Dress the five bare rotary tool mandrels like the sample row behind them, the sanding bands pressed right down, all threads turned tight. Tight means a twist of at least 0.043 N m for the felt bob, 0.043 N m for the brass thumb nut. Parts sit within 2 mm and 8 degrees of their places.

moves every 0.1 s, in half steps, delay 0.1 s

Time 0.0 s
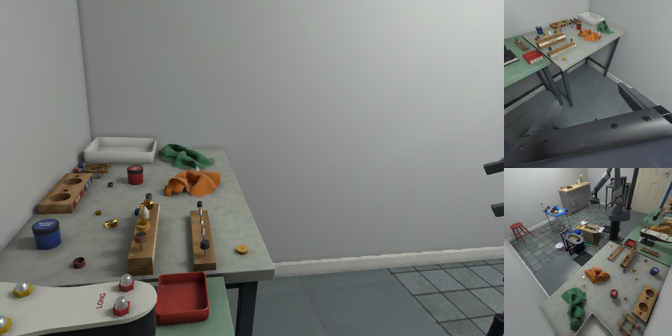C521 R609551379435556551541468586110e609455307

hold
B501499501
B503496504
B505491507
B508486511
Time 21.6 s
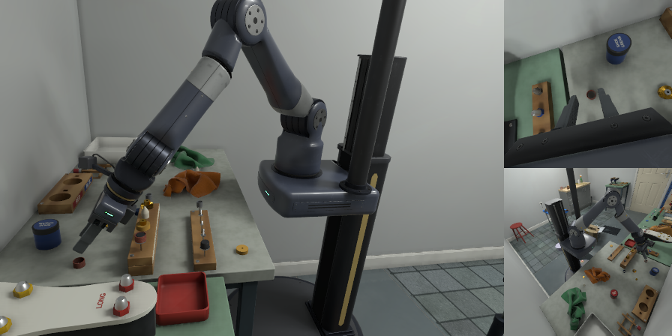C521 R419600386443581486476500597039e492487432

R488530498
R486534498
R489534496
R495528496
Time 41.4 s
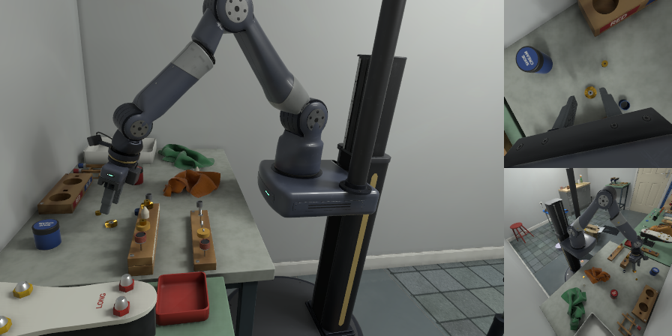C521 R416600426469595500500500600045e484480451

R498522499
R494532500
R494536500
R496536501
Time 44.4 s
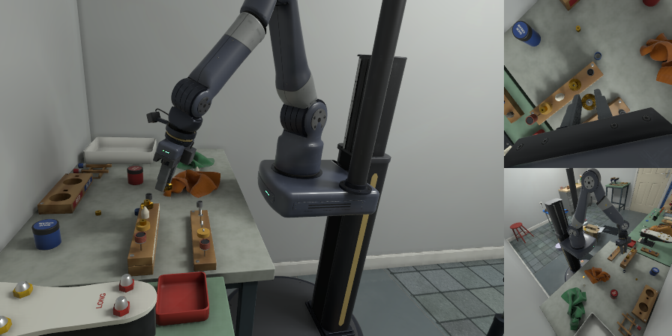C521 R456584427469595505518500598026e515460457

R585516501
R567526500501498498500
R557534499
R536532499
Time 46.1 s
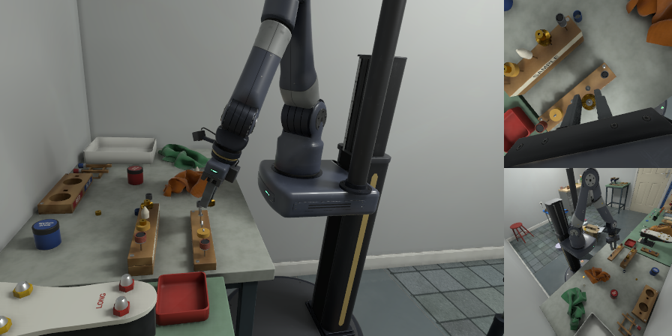C521 R476593427469595506520500598026e518461452

hold
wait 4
R491502501
R480506504
R478508504
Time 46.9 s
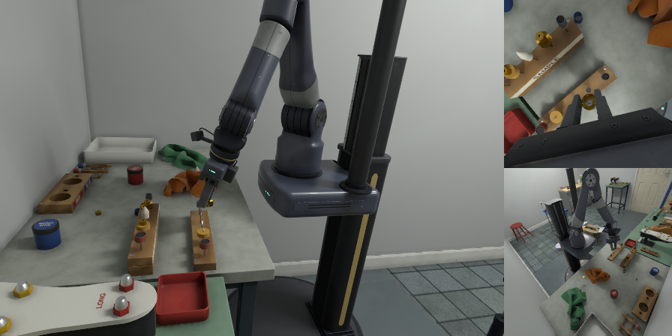C521 R474594428470595506520500598026e516462452

R480510502
R489512501
R498514499
R503514499
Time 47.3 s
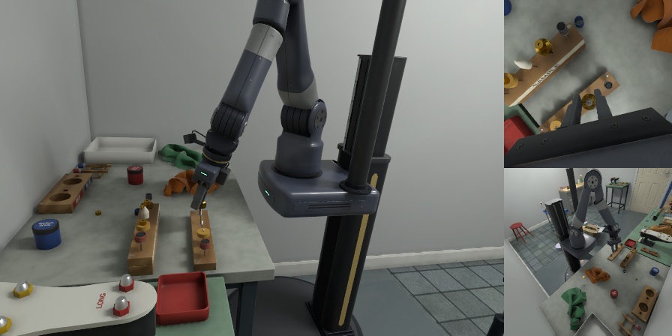C521 R470596428469595506520500598026e513464450

R504512499
hold
R503504499
hold
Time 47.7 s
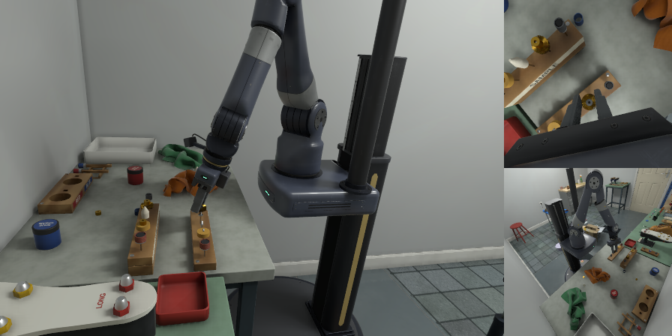C521 R471598428469595506520500598026e512465449

hold
R503506499
R503514499
R503516499
R503512499
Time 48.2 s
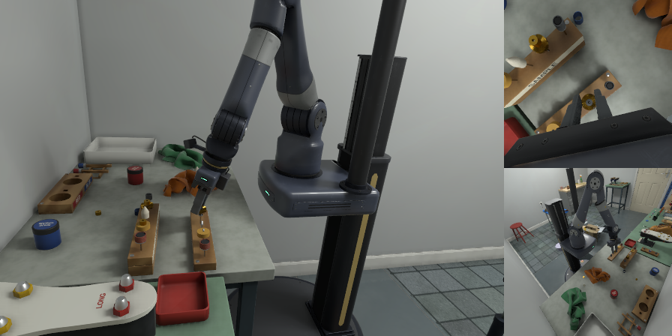C521 R471600428469595506520500598026e510466447

R503506499
R503504499
hold
hold
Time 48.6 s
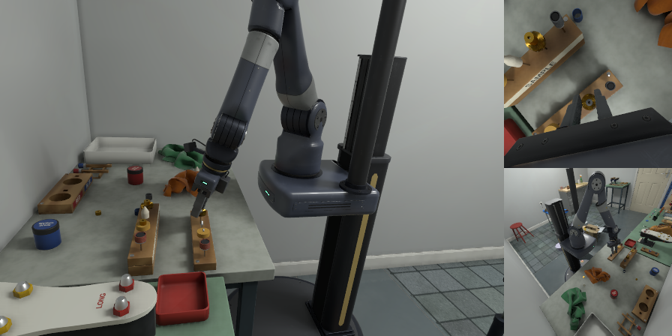C521 R471601428469595506520500598026e510466446

R503500499501500498510
hold
hold
hold
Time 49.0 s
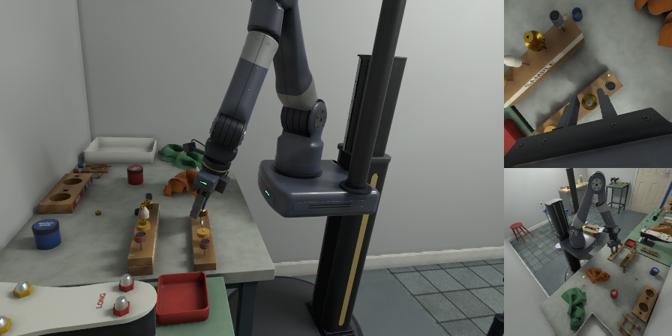C521 R471601428470595506520500598036e510466447

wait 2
R503488499
R502472501
R499456510501502503500
R492448525501508504497
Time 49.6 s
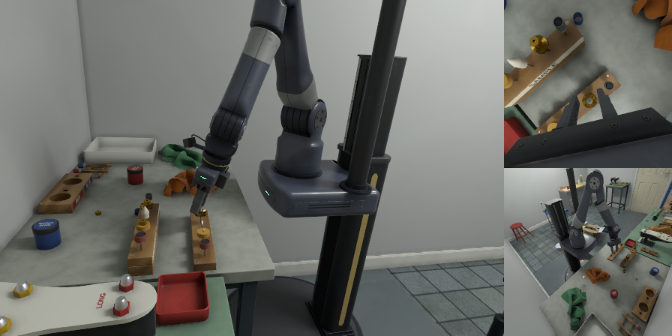C521 R470596429470595507520500598036e513463451

R480454559502520507500
R468468591503532509500
R462482610503540509500
R462492616506542508500
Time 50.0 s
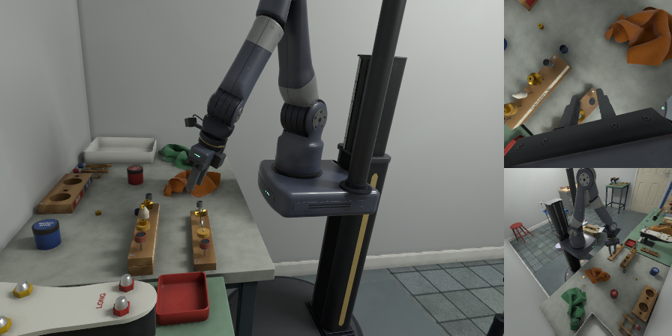C521 R464588447467593514540500591033e516459462

R465498621506544508500
R469500620506544508500
R477500621508542509500
R482500624508544507500
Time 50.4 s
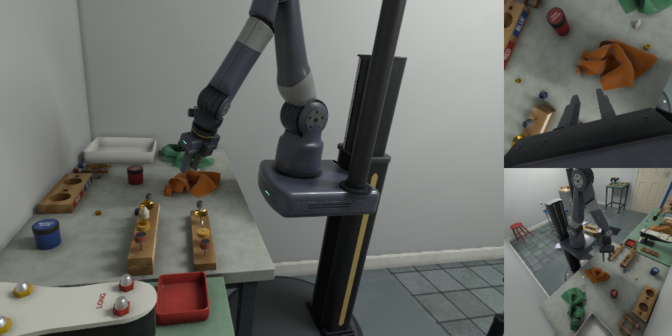C521 R457588471469591527565500576033e512459468

R491500625508542507500
R494500626508542507500
R501500620509540505500
R502504614509538505500
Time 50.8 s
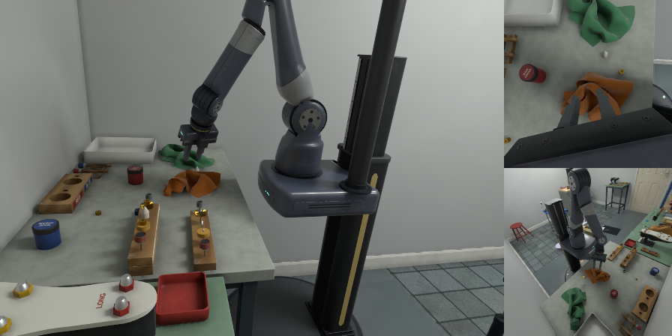C521 R455588501477588542587499549033e506460479

R504510595509532505500
R503516578509526505500
R501526565508520502500
R501532551506514502500
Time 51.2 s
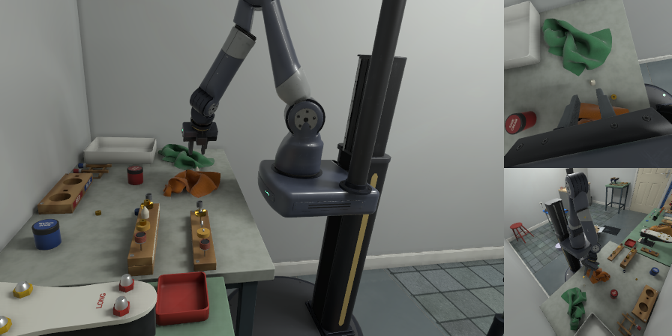C521 R455591520484585550595500531033e498464487

R501530532504508501500
R502524515502504501500
R501514504
hold
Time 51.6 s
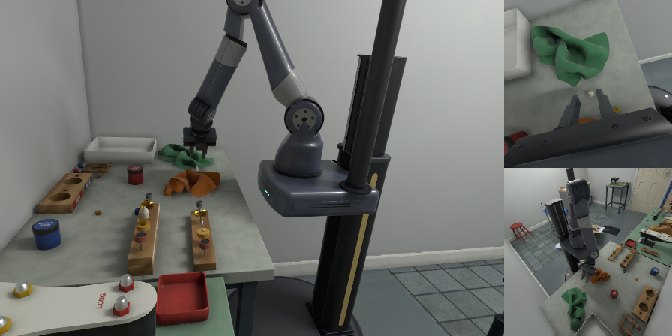C521 R455597525486584552596499527033e492467490

hold
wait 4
R501508504
R501518511
R500530515499502502500
